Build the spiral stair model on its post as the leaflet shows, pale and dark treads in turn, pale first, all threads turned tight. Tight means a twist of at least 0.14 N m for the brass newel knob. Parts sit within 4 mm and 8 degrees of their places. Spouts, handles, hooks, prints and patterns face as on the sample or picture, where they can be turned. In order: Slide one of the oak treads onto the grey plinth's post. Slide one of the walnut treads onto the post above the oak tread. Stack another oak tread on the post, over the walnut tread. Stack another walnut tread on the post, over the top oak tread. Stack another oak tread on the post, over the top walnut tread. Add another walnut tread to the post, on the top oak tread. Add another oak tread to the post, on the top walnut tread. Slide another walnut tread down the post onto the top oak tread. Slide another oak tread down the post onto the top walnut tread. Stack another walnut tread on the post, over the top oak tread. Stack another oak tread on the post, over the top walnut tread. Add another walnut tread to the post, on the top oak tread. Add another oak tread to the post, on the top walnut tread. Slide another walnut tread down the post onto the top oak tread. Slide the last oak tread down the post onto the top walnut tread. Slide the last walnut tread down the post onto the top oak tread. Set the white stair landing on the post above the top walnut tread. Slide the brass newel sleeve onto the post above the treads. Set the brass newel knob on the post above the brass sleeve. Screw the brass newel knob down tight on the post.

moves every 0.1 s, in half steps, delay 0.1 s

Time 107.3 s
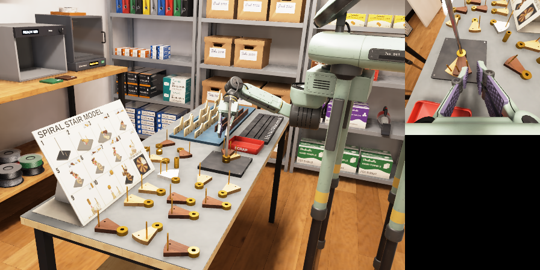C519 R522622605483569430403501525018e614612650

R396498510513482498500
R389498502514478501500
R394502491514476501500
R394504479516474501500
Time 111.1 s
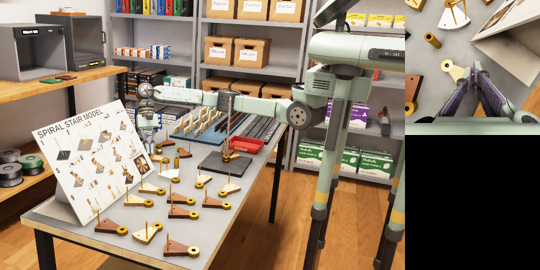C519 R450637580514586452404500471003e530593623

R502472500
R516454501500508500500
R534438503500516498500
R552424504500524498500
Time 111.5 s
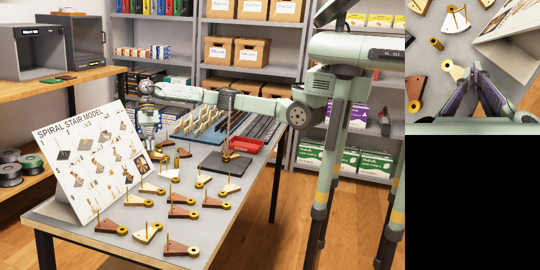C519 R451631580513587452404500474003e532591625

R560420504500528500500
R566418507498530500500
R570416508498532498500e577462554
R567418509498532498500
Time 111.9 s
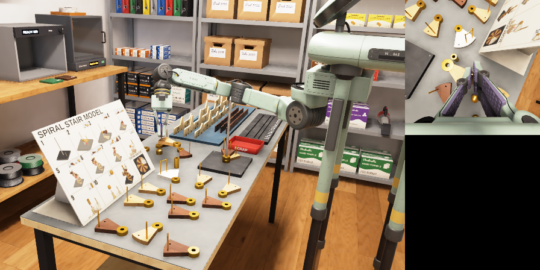C519 R466612582501587450400499497003e550583640

R567416509498534498500
R567418509498534500500
R567416511498534500500
R567416513498532498500
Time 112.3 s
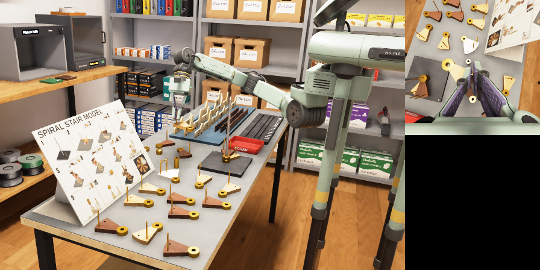C519 R481594583488587452403499523003e566574648

R565416513498532498500
R565416513498532500500
R566414515500532500500
R564420517500530498500
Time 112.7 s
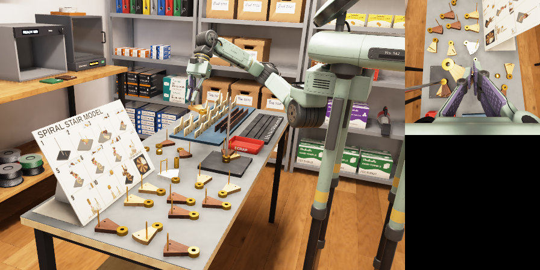C519 R495576586476586456411499546003e583564651

R560426516498528498500
R556438515498522500500
R549456512498514500500
R535474509500508500500
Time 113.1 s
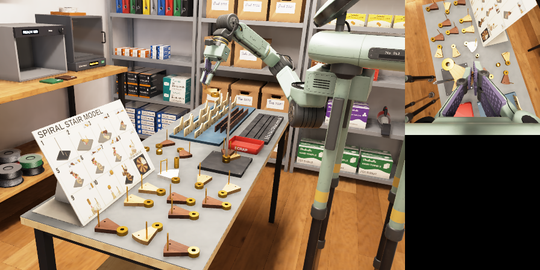C519 R508562589468586461421499562003e595557650

R523486507500504500500
R511494504
hold
hold
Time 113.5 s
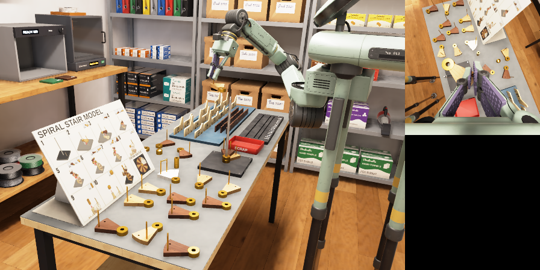C519 R512559591467586462423499564003e598556650

hold
R510504502498498498500
R523510507498496498500
R533514509500494500500
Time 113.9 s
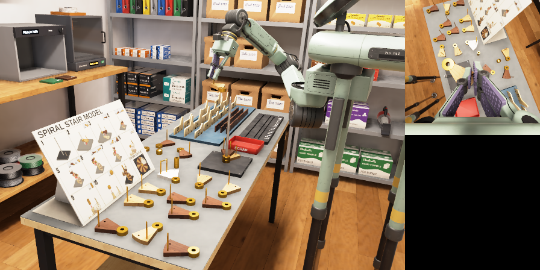C519 R514560591468586461423500563003e600558650

R537516509500492500500
R527520507
R511524504
R502524500500498500500
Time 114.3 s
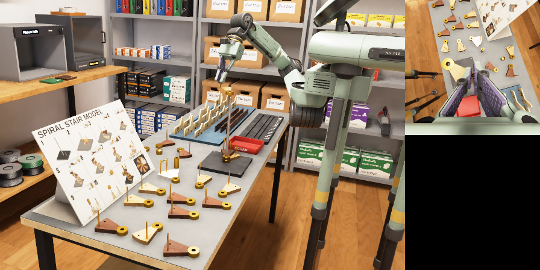C519 R520564593469586460420500560003e604563652

R500520500
R502518500
R500514500
hold
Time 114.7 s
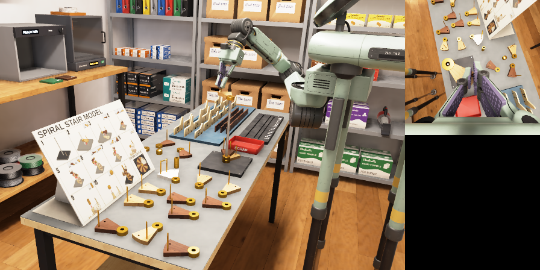C519 R520568593470586460420500560003e605566652

hold
hold
R500510500
R500524500
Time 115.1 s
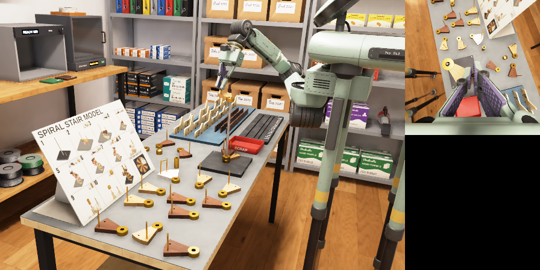C519 R520569592470586460420500559003e605567653

R500544500e512522502
R500558502e516530503
R500570500
R502576500
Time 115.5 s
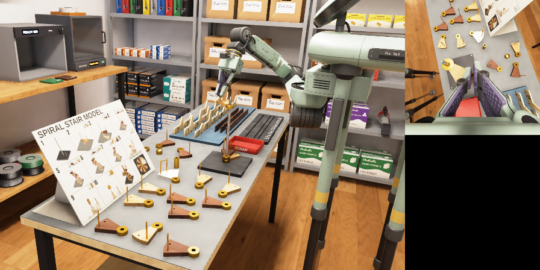C519 R520580593470586460420500560003e608574654

R502580500500500498500
R500580500
R500578500
R502576500
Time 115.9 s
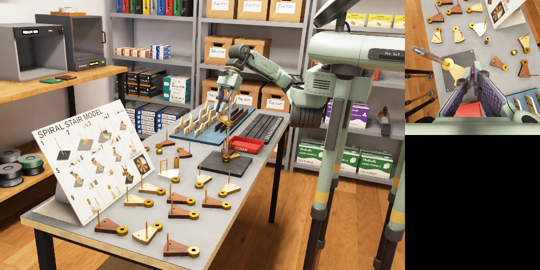C519 R520597592471587460420500559003e611585654

R500562500
R500552500
R500534500
R500520502
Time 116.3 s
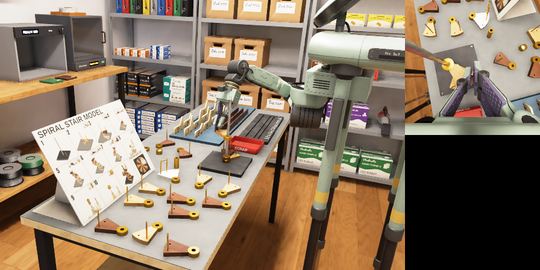C519 R520610592470587460420500559003e614592654

hold
R502502500
hold
R500500500
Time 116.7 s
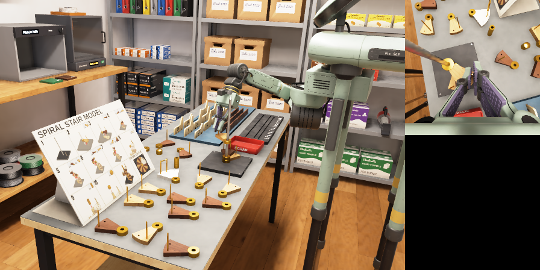C519 R520612593470587460420500560003e614592654

hold
R500502500
R500506500
R500510500
R500514500
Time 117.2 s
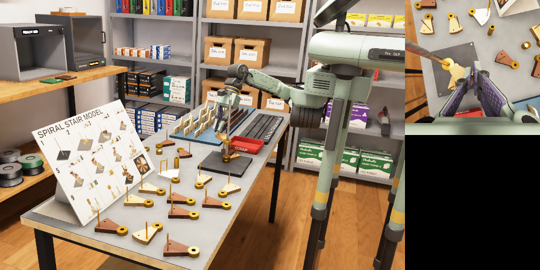C519 R520613593470587460420500560003e614593653

R500522500
R500530500
R500536500
R500538500
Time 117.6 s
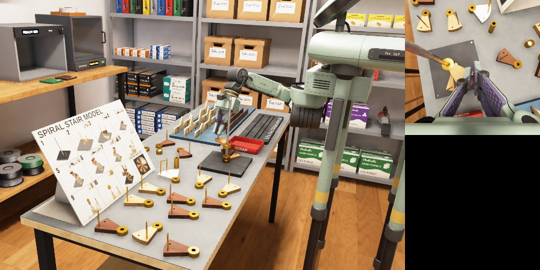C519 R520619592471587460420500559003e615597653

R502534500
R502526500
R500518500
R500512500500500500510
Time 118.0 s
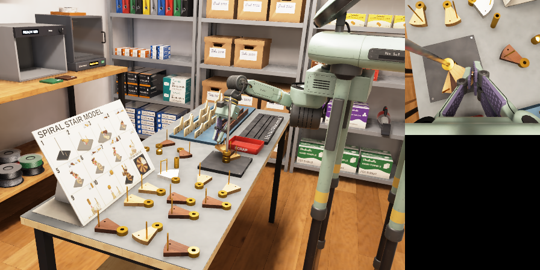C519 R520626592470587460420500559003e617600652

R500506500500500500506
hold
hold
hold
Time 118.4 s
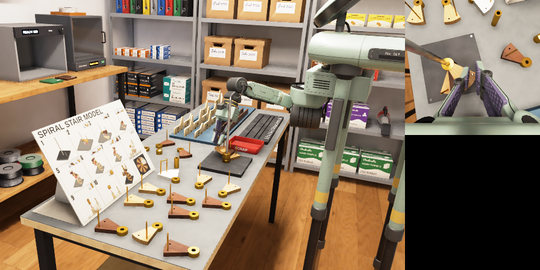C519 R520627592470587460420500559012e617601652

hold
R505488505
R508474512500500500506
R513460519
R513454525500504500500
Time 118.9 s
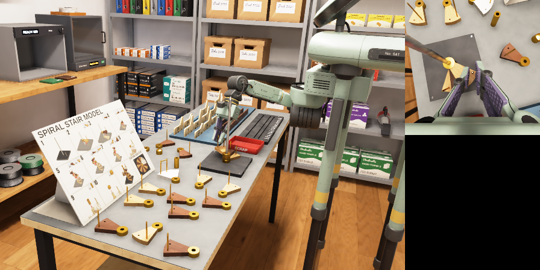C519 R521623594470587460420500560014e619598652

R496462540500512500500
R473476554500522500500
R453486562500530500500
R444490564500534500500
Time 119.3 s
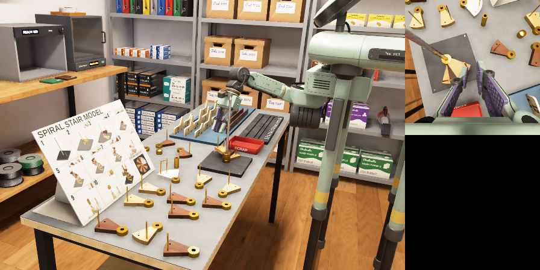C519 R520616602467587463425500567018e620595652

R441494560500538500500
R441498549500538500500
R440502543502538500500
R440504537502538500500
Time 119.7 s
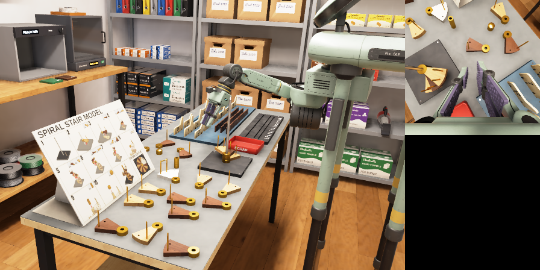C519 R506615616458587474449501586018e614589654

R436506532502540502500
R437510528500538502500
R438514526500538502500
R434516526502540500500
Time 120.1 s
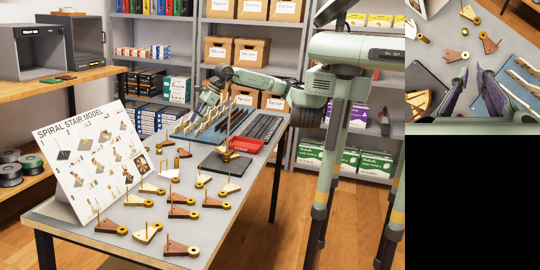C519 R493616623452587487475501597018e605584655

R432516523502540500500
R433518521502538500500
R436520522502538502500
R442520523502536502500
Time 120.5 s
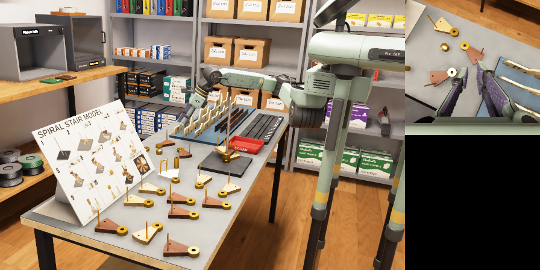C519 R478620629451587502503500600018e592579654

R458516518500532502500
R476510509500526500500
R489506504502518500500
R495504503502510500500
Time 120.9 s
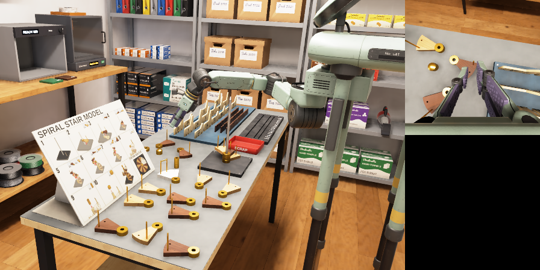C519 R470623632452587512525500597018e585578653

R500502502500504500500
hold
hold
hold
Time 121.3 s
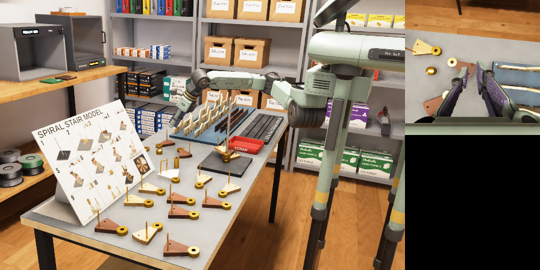C519 R470623632452587514528500596018e585578653

R494512499
R487524502
R478538506
R474546507
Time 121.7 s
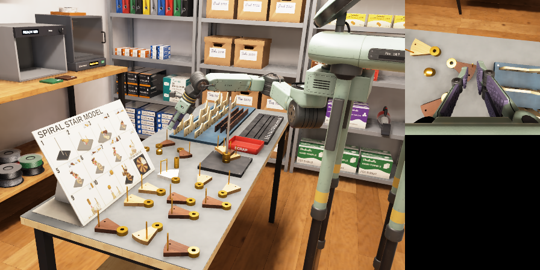C519 R468628633452587514528500596018e582580653

R476544506
R481534504
R487522504
R491516502
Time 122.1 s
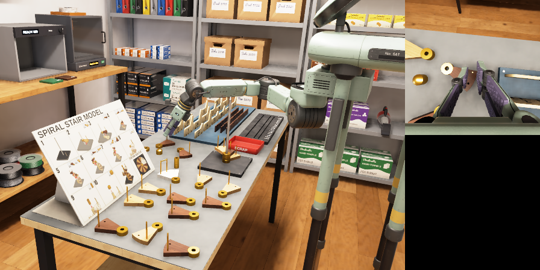C519 R463636634452587514528500596018e579584653

hold
hold
R500498500500502500482
hold
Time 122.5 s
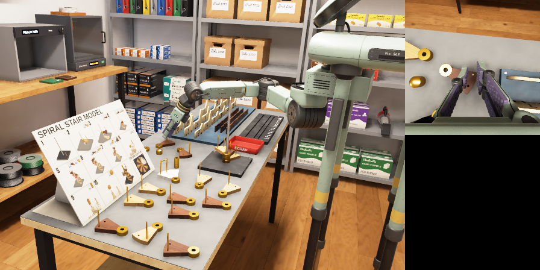C519 R463637634452587514528500596018e578585653

R500500500
hold
hold
hold
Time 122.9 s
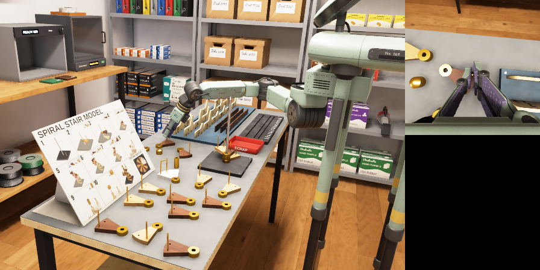C519 R463637634452587514529500596003e578585653

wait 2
R500488500
R500476500500498500500
R503470496500490500500
R510470492500482502500
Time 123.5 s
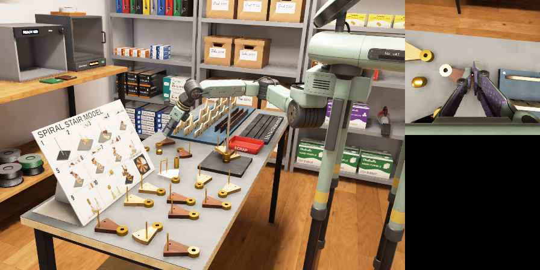C519 R463634634452587514527500596003e579583653

R520462482500472502500
R532452472500466500500
R542440462500464500500
R549434459498464500500
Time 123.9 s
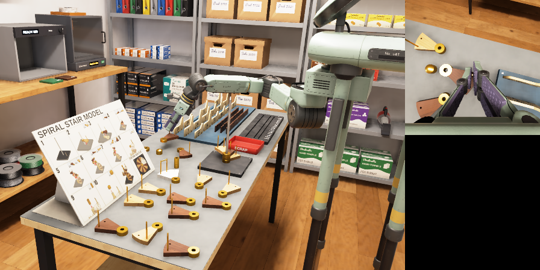C519 R468625629450587504506499600003e586580654

R553426458498464500500
R553420458498464498500
R554416462500464498500
R556416466500464500500
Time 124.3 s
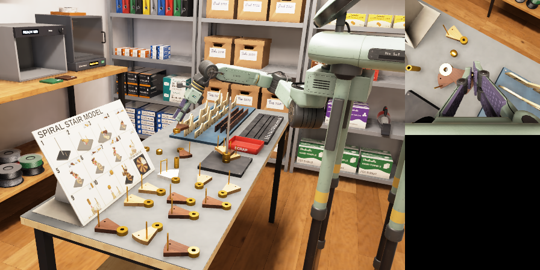C519 R480608620451587490479500598003e594575654

R559416471498462500500e522494500
R560414473498462498500
R558418477498464498500
R560422477498464500500
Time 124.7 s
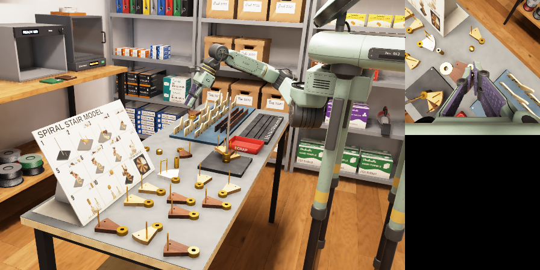C519 R491592615455587479456499590003e598573654

R560426477498462500500
R558432477500462498500
R558434473500464498500
R557438469498464500500
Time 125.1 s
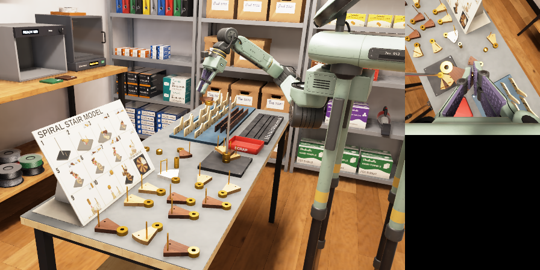C519 R505574609464587466431499572003e600569653

R556442462498464500500
R550448455500466498500
R539458449500470498500
R529470449498476498500
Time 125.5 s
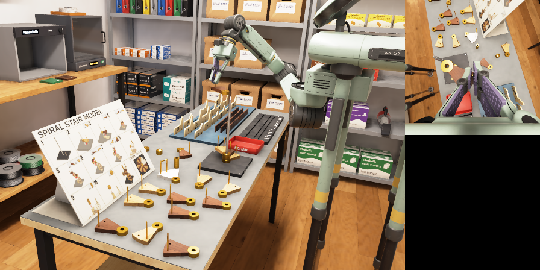C519 R516562600473587458415499552003e597566653

R516486462498486498500
R507492475
R502496488498498500500
hold
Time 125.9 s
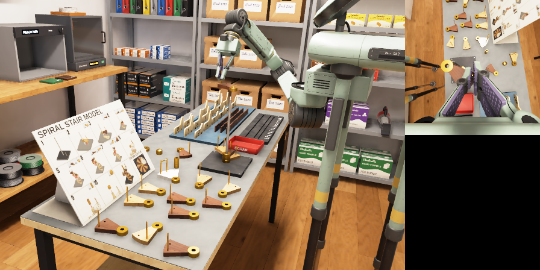C519 R519559593478587456410500544003e594564652

hold
R500500500500496500500
R500500498500492500500
R501500496500488500500
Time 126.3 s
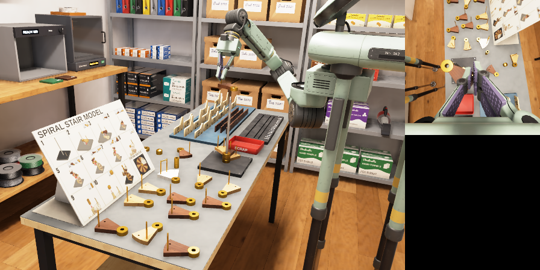C519 R520559592478587455410500543003e594565652

R501500494500484500500e493492496
R503500495500482498500e501486496
R505500495500484500500e501486496
R503500496500490500500
